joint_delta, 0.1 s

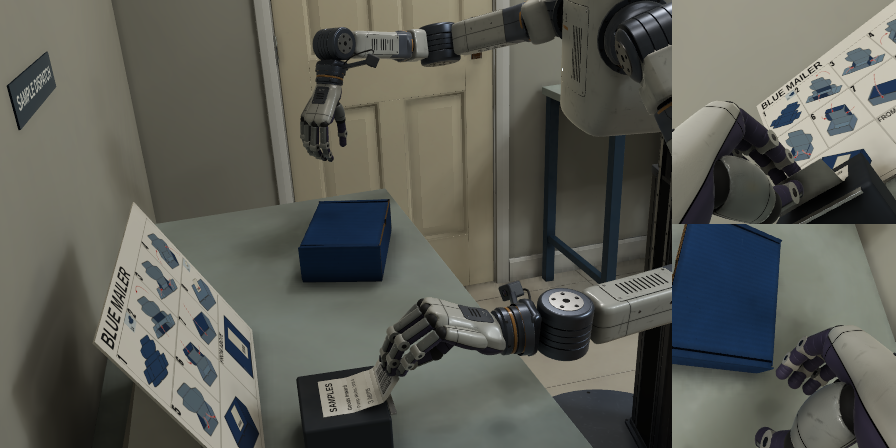R joints 71 39 -66 87 80 -78 -15, 591 -171 981, -13 -20 -97, 52 82 -24, 46, tips 15 17 125, 21 78 125, 4 77 126, -12 78 122, -27 80 109. L joints -20 34 29 94 134 -13 -96, 506 566 917, 81 12 -57, -57 -9 -82, 0, tips 16 -37 124, 21 -53 125, 4 -53 125, -13 -53 122, -27 -53 110. Torso joints 724. Base. Camera 513 1348 1440, 6 -92 -39, -100 -2 -9

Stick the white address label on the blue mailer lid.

R500501500501500500501499t500500500i500500500m500500500r500500500l500500500 L470542500536503540544499t499496500i500496500m500502500r500502500l499500500 B500500500
